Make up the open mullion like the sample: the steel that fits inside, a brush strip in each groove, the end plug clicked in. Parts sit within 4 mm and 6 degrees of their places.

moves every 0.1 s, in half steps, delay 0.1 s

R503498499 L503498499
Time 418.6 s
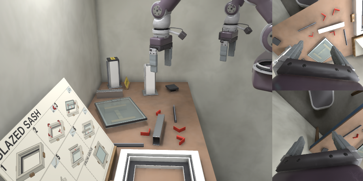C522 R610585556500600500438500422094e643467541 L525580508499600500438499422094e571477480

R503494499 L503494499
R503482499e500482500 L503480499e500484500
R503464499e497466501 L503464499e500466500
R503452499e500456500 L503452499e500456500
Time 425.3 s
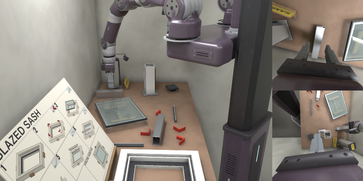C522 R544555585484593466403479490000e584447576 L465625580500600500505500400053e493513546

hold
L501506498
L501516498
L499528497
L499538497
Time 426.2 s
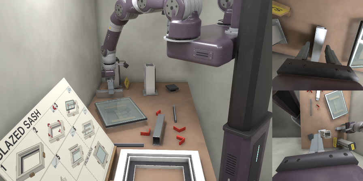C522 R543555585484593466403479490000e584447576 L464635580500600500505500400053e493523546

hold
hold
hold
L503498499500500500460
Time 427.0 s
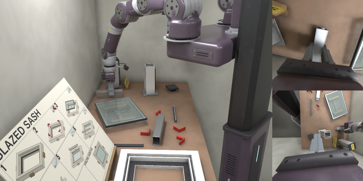C522 R544555585484593466403479490000e584447576 L464637580500600500505500400028e493526546

hold
L501478498
L503456499
L510430497501498496500
R503498497500502500500 L521414495505494493500
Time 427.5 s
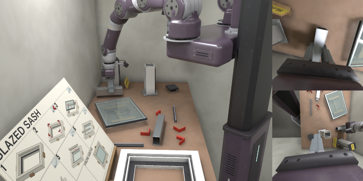C522 R543555585484593466403479490000e584447576 L465632580500600500505500400028e493521546

R500496496497508501500 L540414491507486486500
R495492496493514502500 L555424489510480478500
R491490497487522501500 L562428487513478477500
R487488495482530502500 L564432488514478475500
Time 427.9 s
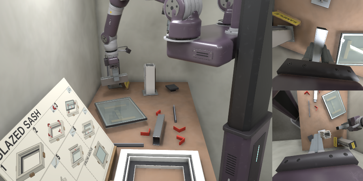C522 R542554585481591464402479498000e584447577 L474614578511599508517506402028e493502544

R487488495482534504500 L564430488514478475500
R487486495482534504500 L564430488514478475500
R487486495480532503500 L566430488515478476500
R487486495480532503500 L564430488515478476500
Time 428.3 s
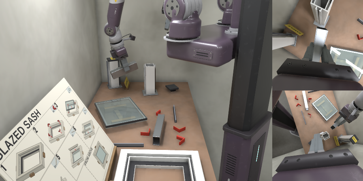C522 R539552584469585457406479526000e585447579 L488600576525594522535512407028e496486538

R486488497482532504500 L564428488514478475500
R486486497482532504500 L564428490514478475500
R486486497482534502500 L562428489516478474500
R485488494482532502500 L562428489516480474500
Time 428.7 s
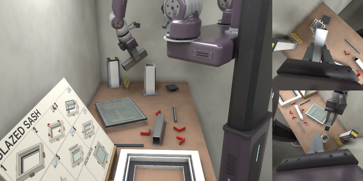C522 R536549584456577454416483551000e586448581 L501584574536586537553514416028e501474530

R482496491482528502500 L562428487514478475500
R477508487484524503500 L560430488513478477500e526458469
R475520482491516501500 L548444492511484481500
R475526480 L532462495509490486500
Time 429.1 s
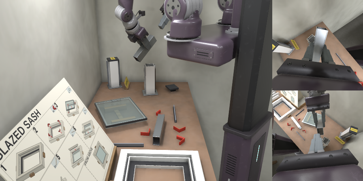C522 R531550582446571455428490569000e585449582 L514570572542574552568512428028e507464522

R484518486 L517480496505494491500
hold
hold
hold
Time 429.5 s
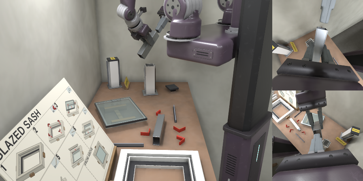C522 R528553580446571455429490570000e581451583 L517566571544570556571510431028e509461520

L504496500
L503496499
R499500497
R496502494
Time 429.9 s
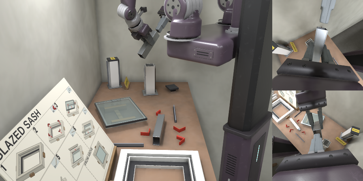C522 R528553580446571455429490570000e581451583 L517566571544570556571511430028e509461520

R491506490
R488510487
R489512485
R492510488497500501500
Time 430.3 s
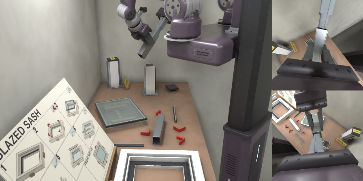C522 R526555578446571455429490570000e579452583 L517566571544570556571511430028e509461520

R496506494
hold
R503498497502500501510
R501498496
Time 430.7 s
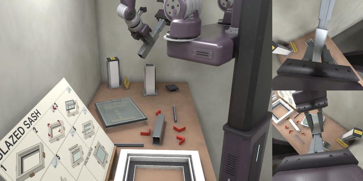C522 R524556577445570454429490570000e577453583 L517566571544570556571510430028e509461520

hold
R501500498
hold
hold
hold
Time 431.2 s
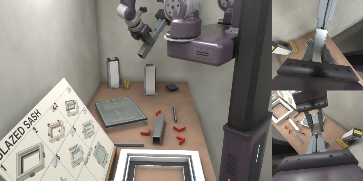C522 R524556577445570455429490570006e578453583 L517566571544570556571511430028e509461520

hold
hold
R501500496500500500510
L503498499500500500525
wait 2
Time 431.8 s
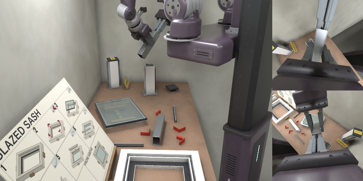C522 R524557577445570455429490570007e577453583 L517566571544570556571511430046e509461520

R501498498
R501498498500500500500 L500498496
R504500501504500495500 L492486486
R507502505510502491500 L485474477500502500500
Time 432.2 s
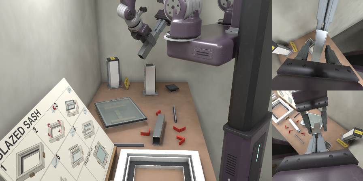C522 R524557577446571455429490570007e577454583 L517566571544570556571510430053e509461520

R507506509513506483500 L480478467501506503500
R506508513513512477500 L477494464501514503500
R500504517508520478500 L483528472503522503500
R492500521504524478500 L487560482504530506500
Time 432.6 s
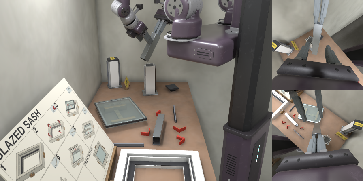C522 R525559579454581464431493572007e577451579 L513562565546570554567512427053e507459515

R492500522502526477500 L490572486504534508500
R494500521500528477500 L492574486503534510500
R495500519499528478500 L493574485503532510500
R496498518501526479500 L494572483504532508500
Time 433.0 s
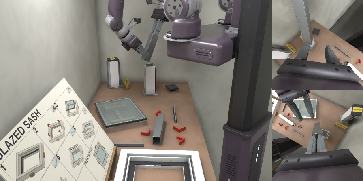C522 R523560585465590475449504586007e575450577 L510580561556572542544518412053e497471521

R494496517501526479500 L492572482504534508500
R493498519501528479500 L492574482503532510500
R495500519502528477500 L491574484503532510500
R496498518502528477505 L490570486504532508500
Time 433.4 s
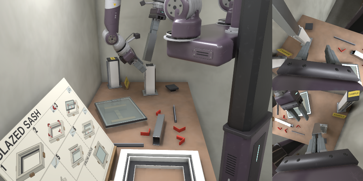C522 R522560588475595482465509593007e572450576 L508594558560574530522521405053e490486526

R496500518501528479500 L494554487504524508500
R496502516501526481503 L497536490502516505500
R498510510501518485500 L500518496501508503500
R500514504501510492500 L501504498
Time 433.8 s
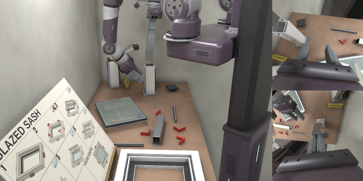C522 R520561593490599487489512599006e568452577 L506608555562576520501524403053e487497530

R502508501 L503498499499500502500
hold
R503498499
hold
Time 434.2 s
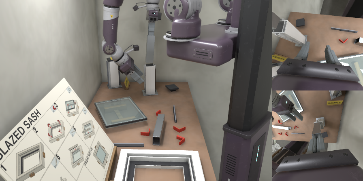C522 R520563593492599487492512599006e565454578 L506608555562576519501524403053e487498530

hold
hold
R504506501500502500500
R504514501
R504514500500502500500
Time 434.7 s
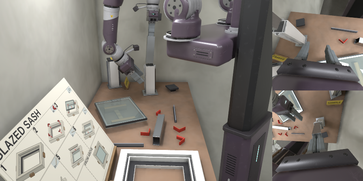C522 R520564594492599487492512599006e565455578 L506608555562576519501524403053e487498530

R503510499
R503506499503500499500
R503502497505500498500
R499502491508500495500
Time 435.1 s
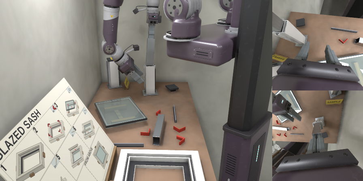C522 R520567594492599489493511599006e563456579 L506608555562576519501524403053e487498530

R493504485512500492500
R491504479514500490500
R490504481514500492500
R494502487508500495500
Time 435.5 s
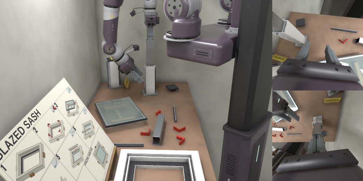C522 R519568591498600497494503600006e560457575 L506608555562576519501524403053e487498530

hold
hold
hold
R503506499
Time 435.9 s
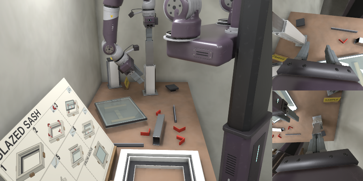C522 R518569590500600501494499600006e559458573 L506608555562576519501524403053e487498530

R503520499
R503542499
R502562501
R502576501
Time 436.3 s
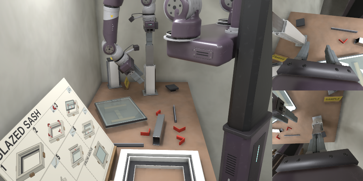C522 R518576590500600501494499600006e556461574 L506608555562576519501524403053e487498530

R503582499
R505584498
R505582498
R503570499
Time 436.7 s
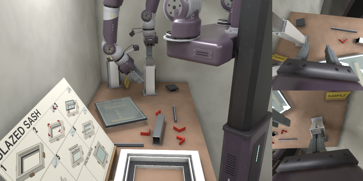C522 R518595590501600501494499600006e547473577 L506608555562576519501524403053e487498530

R503556499
R503534499
R503516499
hold
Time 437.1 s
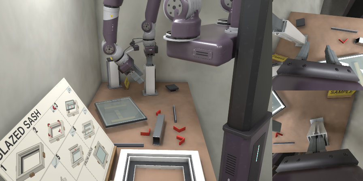C522 R518606590501600501494499600006e542484579 L506608555562576519501524403053e487498530

hold
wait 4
R504496501
hold
hold
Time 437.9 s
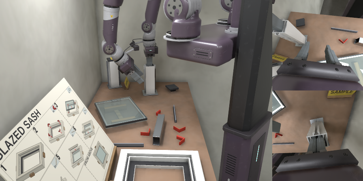C522 R518606590500600501494499600006e542485580 L506608555562576519501524403053e487498530

hold
R503498499500500500495
hold
hold
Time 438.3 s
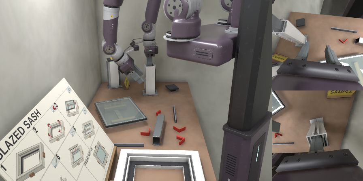C522 R518606590500600501494499600000e542484580 L506608555562576519501524403053e487498530

hold
R502490501
R502478501
R503458499
R503436499
